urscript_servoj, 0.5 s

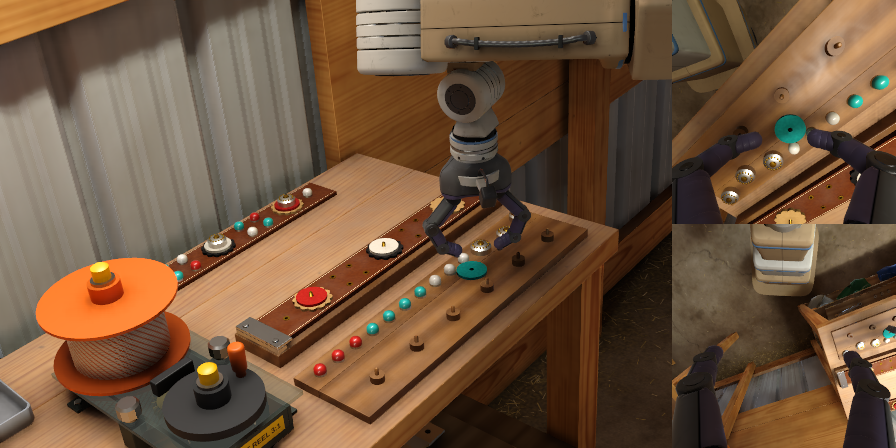R joints 136 -11 -98 91 -70 44 107, 284 16 303, 0 0 -100, 0 100 0, 126, tips 0 -74 146, 0 74 147. L joints 94 59 -113 114 -71 -6 38, 321 377 51, 0 0 -100, 26 97 0, 43, tips 0 31 131, 0 -29 132. Torso joints 579. Base. Camera -618 887 717, 83 -28 -49, -37 -92 -11
servoj([2.3670, -0.1891, -1.7187, 1.5937, -1.2158, 0.7625, 1.8654]) # right
rq_move(0) # right
set_thumb([0.000, -0.074, 0.146]) # right
set_index([0.000, 0.074, 0.147]) # right
servoj([1.6469, 1.0288, -1.9765, 1.9837, -1.2374, -0.1057, 0.6655]) # left
rq_move(168) # left
set_thumb([0.000, 0.031, 0.131]) # left
set_index([0.000, -0.029, 0.132]) # left
set_torso([0.579])
set_base([0.000, 0.000, 0.0000])

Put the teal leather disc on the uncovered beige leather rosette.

servoj([1.6238, 1.0162, -1.9392, 1.9430, -1.2612, -0.0955, 0.9698]) # left
rq_move(154) # left
set_thumb([0.000, 0.033, 0.131]) # left
set_index([0.000, -0.032, 0.132]) # left
set_base([0.000, 0.000, 0.0001])
